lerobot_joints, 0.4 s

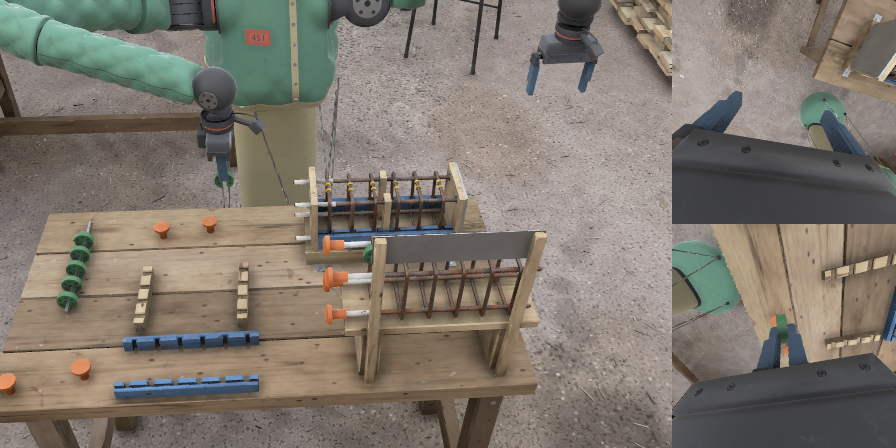R joints 116 45 -111 123 -76 79 -14, 623 -142 203, 0 -1 -100, 100 -5 0, 11. L joints 12 105 1 114 109 -95 23, 556 606 329, 0 0 -100, 0 -100 0, 110. Torso joints 606. Base. Camera 1837 -66 1154, -73 10 -68, 13 99 2
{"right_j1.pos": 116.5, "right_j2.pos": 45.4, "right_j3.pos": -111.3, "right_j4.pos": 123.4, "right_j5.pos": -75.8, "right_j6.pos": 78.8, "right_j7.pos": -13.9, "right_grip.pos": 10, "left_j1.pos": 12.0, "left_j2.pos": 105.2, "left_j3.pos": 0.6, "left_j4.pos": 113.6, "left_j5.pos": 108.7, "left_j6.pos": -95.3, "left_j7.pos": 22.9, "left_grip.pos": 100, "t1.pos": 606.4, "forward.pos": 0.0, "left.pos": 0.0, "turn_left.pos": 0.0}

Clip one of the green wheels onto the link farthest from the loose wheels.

{"right_j1.pos": 116.2, "right_j2.pos": 34.6, "right_j3.pos": -108.0, "right_j4.pos": 117.7, "right_j5.pos": -72.3, "right_j6.pos": 78.2, "right_j7.pos": -9.3, "right_grip.pos": 0, "left_j1.pos": 12.1, "left_j2.pos": 105.2, "left_j3.pos": 0.5, "left_j4.pos": 113.7, "left_j5.pos": 108.7, "left_j6.pos": -95.3, "left_j7.pos": 23.0, "left_grip.pos": 100, "t1.pos": 607.1, "forward.pos": 0.0, "left.pos": 0.2, "turn_left.pos": 0.0}
